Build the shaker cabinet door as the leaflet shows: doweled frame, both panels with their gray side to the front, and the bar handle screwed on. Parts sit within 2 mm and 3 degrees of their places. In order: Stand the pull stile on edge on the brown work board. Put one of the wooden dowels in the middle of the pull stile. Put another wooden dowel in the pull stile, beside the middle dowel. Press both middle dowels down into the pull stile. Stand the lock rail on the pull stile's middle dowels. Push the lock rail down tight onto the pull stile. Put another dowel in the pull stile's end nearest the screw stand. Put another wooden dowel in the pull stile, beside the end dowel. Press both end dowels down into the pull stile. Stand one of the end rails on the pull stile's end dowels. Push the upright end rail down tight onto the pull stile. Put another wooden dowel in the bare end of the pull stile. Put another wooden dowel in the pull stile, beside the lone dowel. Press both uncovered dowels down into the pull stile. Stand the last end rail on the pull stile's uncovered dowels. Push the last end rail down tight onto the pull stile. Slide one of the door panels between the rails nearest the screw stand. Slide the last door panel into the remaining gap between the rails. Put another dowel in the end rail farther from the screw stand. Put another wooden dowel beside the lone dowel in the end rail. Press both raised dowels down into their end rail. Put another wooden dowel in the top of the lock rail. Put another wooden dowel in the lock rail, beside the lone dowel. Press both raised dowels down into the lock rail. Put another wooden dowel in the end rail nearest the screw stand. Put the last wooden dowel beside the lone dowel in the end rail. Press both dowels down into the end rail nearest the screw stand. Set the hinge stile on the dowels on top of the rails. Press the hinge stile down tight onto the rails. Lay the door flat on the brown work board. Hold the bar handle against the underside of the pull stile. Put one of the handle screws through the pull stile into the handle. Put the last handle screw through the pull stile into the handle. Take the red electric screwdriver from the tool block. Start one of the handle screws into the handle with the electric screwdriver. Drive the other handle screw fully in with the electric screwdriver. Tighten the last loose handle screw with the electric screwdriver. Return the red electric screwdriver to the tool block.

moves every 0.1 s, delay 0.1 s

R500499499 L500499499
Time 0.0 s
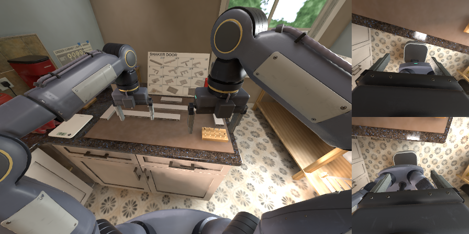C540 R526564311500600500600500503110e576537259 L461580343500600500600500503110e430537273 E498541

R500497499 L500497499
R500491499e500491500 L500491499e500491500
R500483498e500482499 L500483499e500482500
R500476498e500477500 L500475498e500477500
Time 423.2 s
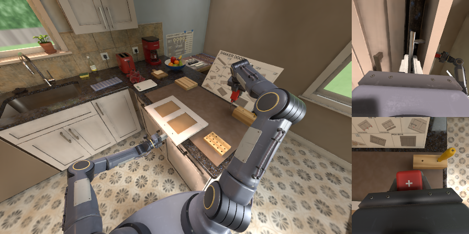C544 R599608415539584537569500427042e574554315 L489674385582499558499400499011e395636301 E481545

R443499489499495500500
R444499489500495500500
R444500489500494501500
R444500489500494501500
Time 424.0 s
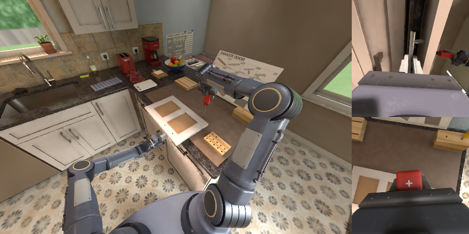C544 R552609408532585542580500440042e564547311 L489674385582499558499400499011e395636301 E481545

R443500488500494500500
R442500488500494500500
R442500489500495500500
R444499489500495500500
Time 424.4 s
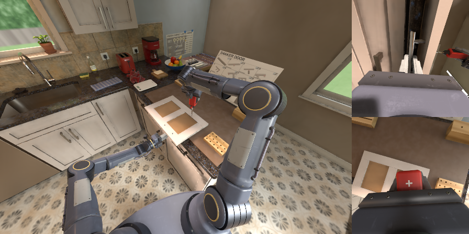C544 R528609404529584545585499447042e557547315 L489674385582499558499400499011e395636301 E481545

R443500489500494500500e476507515
R444500489500494500500e475508516
R443500489500494500500e471509515
R444500489500494500500e469509513
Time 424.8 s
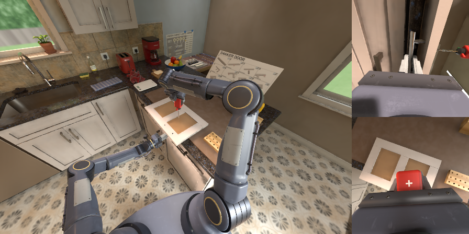C544 R505610401525585547588499453042e547549320 L489675385582499558499400499011e395636301 E481545

R452505490500495501500
R462511492500496501500
R479516495
R492517497
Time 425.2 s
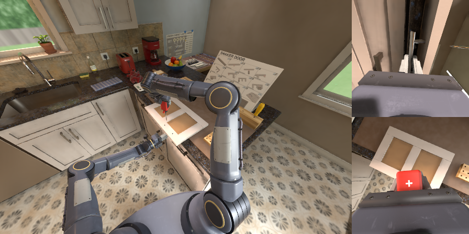C544 R485613397522585548592499460042e536553324 L490675385582499558499400499011e395636301 E481545

R500511498
hold
hold
hold
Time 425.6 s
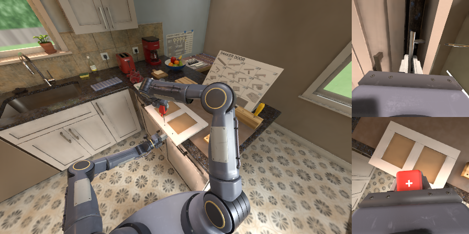C544 R483618397521585549592500460042e534554326 L489675385582499558499400499011e395636301 E481545

hold
hold
R501499499
hold
hold
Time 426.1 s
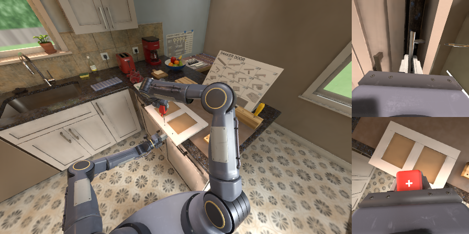C544 R483619397521585548592500460042e535554326 L489675385582499558499400499011e395636301 E481545

hold
hold
hold
hold
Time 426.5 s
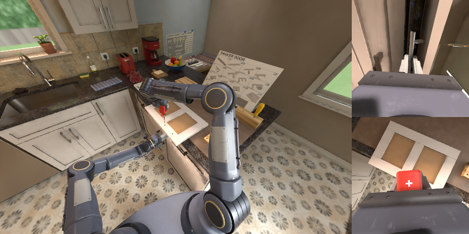C544 R483619397521585548592500460042e535554326 L489675385582499558499400499011e395636301 E481545

hold
hold
R500502498
R500505497
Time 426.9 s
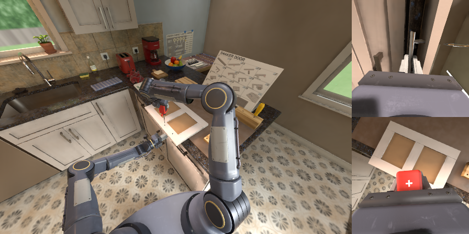C544 R483619397521585548592500460042e535554326 L489675385582499558499400499011e395636301 E481545

R499508497 L499497498
R499509497
R499507498
R500504499
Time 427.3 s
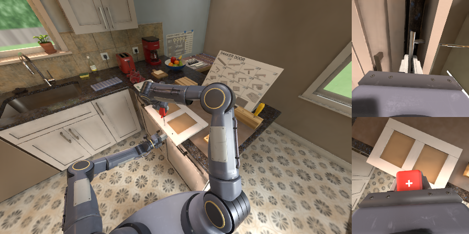C544 R482623397521585548592499460042e534554326 L489675384582499558499400499011e395636301 E481545

hold
R500502498 L501497499501500500500
hold
R500502499 L500496499502500500500
